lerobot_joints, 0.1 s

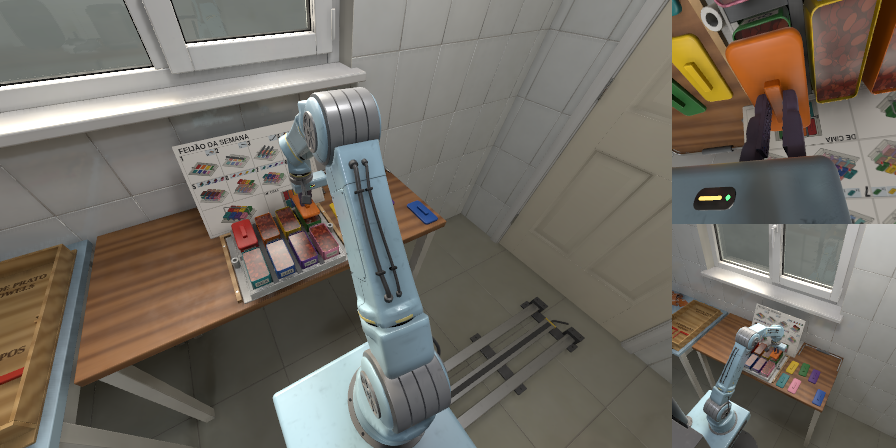R joints 7 38 2 91 -17 60 -19, 612 -49 113, 0 1 -100, 2 100 1, 13. Torso joints 471. Base. Camera 11 148 660, 61 -32 -72, -46 -89 0
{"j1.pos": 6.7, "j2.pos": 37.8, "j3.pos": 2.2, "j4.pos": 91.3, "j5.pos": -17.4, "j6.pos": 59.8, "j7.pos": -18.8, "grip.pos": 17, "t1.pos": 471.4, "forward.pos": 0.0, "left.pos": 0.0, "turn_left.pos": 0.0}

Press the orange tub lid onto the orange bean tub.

{"j1.pos": 1.2, "j2.pos": 37.3, "j3.pos": 2.3, "j4.pos": 92.1, "j5.pos": -17.2, "j6.pos": 59.2, "j7.pos": -13.4, "grip.pos": 0, "t1.pos": 471.4, "forward.pos": 0.0, "left.pos": 0.2, "turn_left.pos": 0.0}
